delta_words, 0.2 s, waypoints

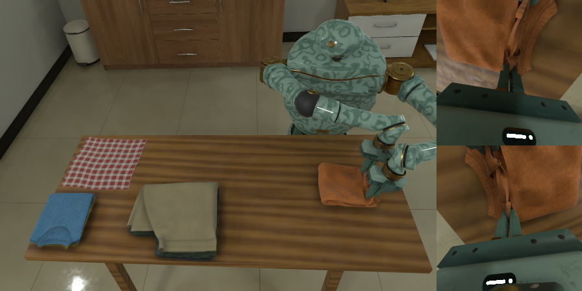R 477 1028 868, -26 96 -7, -96 -25 14, 5. L 465 1029 755, -29 96 3, 95 29 -12, 5. Base. Camera 1827, -5 70 71, 100 7 0

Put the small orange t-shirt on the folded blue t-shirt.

R right 2 near 2 tipright 2 close 5 L right 2 near 2 tipnear 1 tipright 2 close 5 B500500500
